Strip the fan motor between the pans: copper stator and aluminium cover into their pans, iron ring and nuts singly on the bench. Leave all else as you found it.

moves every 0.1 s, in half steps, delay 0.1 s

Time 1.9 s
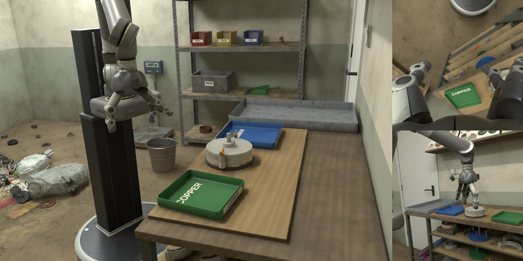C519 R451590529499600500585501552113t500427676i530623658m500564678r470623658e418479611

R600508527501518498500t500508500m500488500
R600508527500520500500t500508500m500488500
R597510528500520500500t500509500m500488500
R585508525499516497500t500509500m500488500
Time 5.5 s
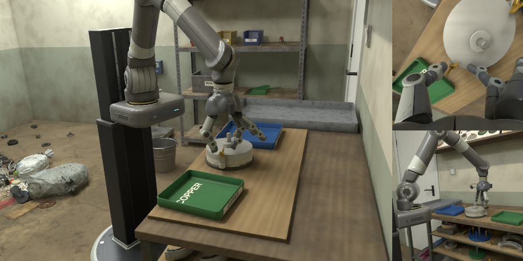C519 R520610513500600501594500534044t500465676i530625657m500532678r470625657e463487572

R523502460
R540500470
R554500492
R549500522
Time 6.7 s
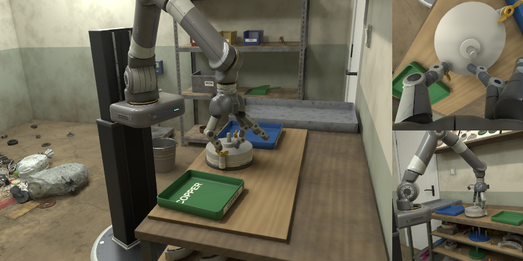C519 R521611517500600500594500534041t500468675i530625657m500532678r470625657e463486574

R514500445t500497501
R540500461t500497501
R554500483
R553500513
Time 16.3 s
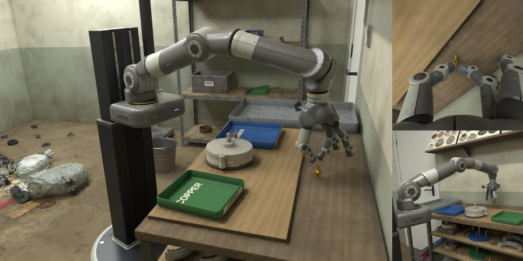C519 R591610499507600502594493534016t500477674i530600674m500516675r470600674e506531557

R463428538t500488502i500516490m500516503r500516490
R450454552501500503500i500514491r500514491
R442476561500500504500i500512491r500512491
R436488568500500504500i500509493m500502500r500509493
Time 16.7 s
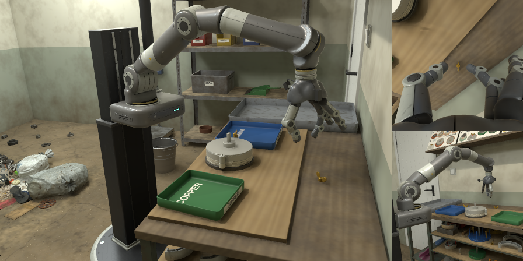C519 R580599510506600501594494534043t500466676i530620661m500532678r470620661e496510564

R430494573500500504500i500504496r500504496e441424539
R429498575i500504496r500504496
R431500574500500504500
R431500574i500503497
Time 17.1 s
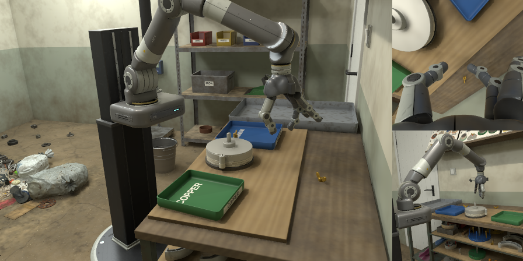C519 R564598527504600500594496534044t500465676i530621660m500533678r470621660e482494574

R431500574
R430498573500500504500
R430498573i500503497
R432500572502500505500
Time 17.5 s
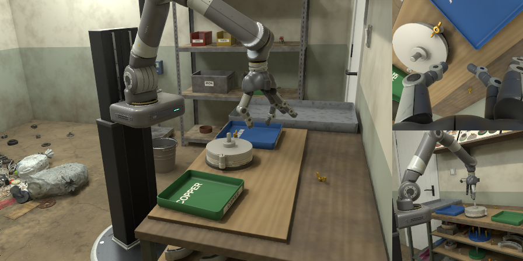C519 R547598546502600500594498534044t500465676i530619662m500533678r470621660e471483586

R434500569i500503497
R448500558501500503500i500503497
R462500540i500506495
R482500520501500503500
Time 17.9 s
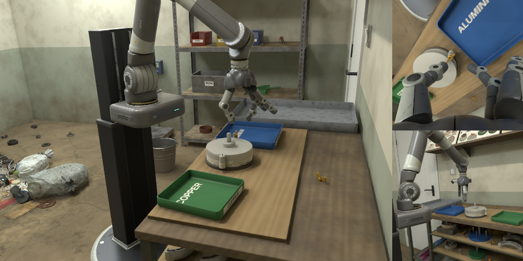C519 R536598556501600500594499534044t500465676i530618663m500533678r470621660e462478597

hold
R500500500
hold
R500502500
R500522496
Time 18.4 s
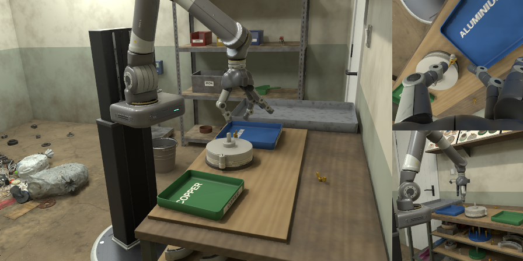C519 R536598557500600500594500534044t500465676i530624657m500533678r470621660e462478597

R499542493
R499548493
R498542495
R498530495
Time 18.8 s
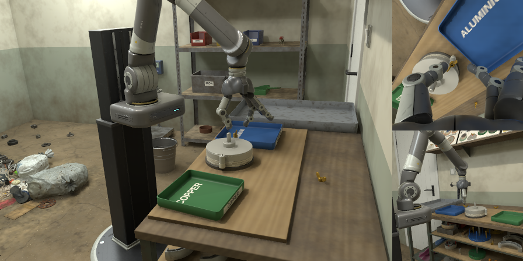C519 R535607556500600500594500534044t500465676i530624657m500533678r470621660e466480592

R500518489
R508510473
R521502459
R540500470
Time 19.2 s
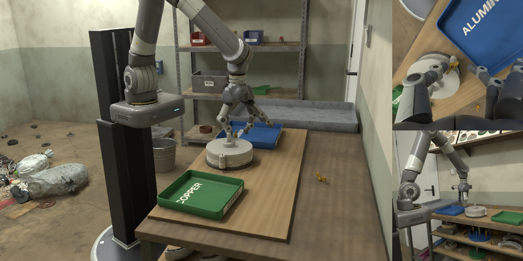C519 R537611551500600500594500534045t500465676i530624657m500533678r470621660e469482588

R554498492
R551500523t500501500
R535500544
R507498553
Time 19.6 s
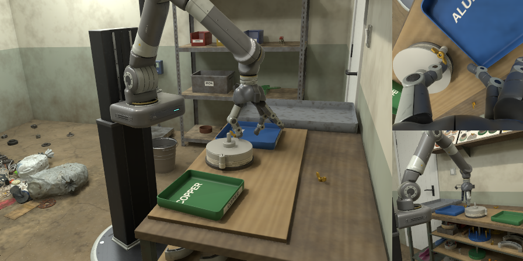C519 R548611553500600500594500534046t500463676i530624657m500533678r470621660e474484587

R481498553
R458498536t500502500
R443500514
R446502482
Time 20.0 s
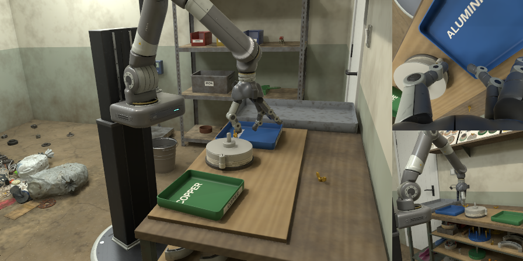C519 R542610561500600500594500534043t500467676i530624657m500533678r470621660e468480593

R462500459t500498500
R489500447t500497500
R516500446
R538500460t500497500
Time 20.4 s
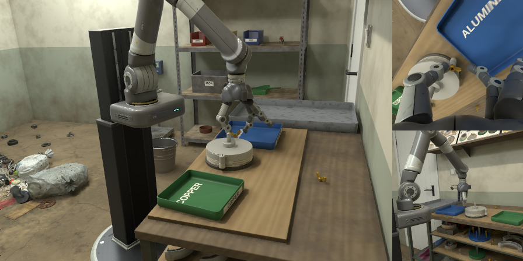C519 R536611552500600500594500534044t500466676i530624657m500533678r470621660e468481589

R554500483
R553500513
R542500539
R516498553t500502500
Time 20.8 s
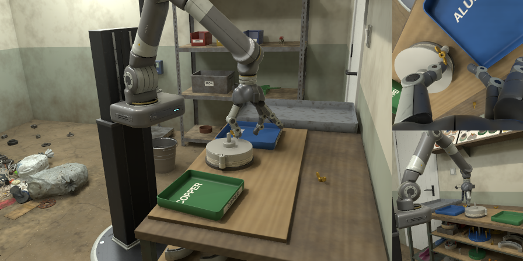C519 R547611552500600500594500534048t500462676i530624657m500533678r470621660e474484586

R490500557t500503500
R463500543t500503500
R446500522t500502500
R445500491
